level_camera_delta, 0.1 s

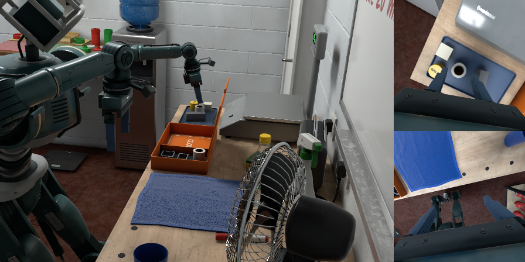R -177 490 1148, 0 100 0, -14 0 -99, 110. L 37 652 1979, 24 97 4, 11 1 -99, 55. Base. Camera 1612, 2 38 93, 100 -4 0

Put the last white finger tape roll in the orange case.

L500506500500497500501 B500500500
